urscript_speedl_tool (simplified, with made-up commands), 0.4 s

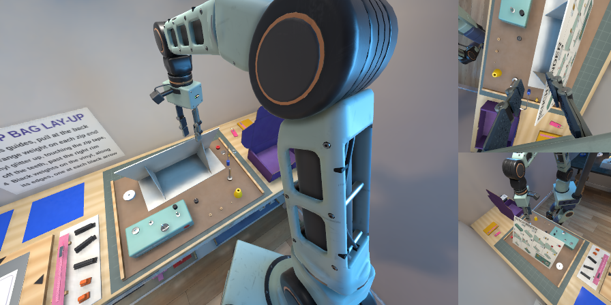R -138 375 422, -3 100 -5, -88 0 47, 46. Base. Camera 1525, 0 75 66, 100 0 0

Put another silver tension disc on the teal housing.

speedl(in_tool([-0.223, -0.039, 0.054, -0.02, -0.01, 0.58]), a=5)
rq_move(170)
set_base([0.000, 0.000, 0.000])
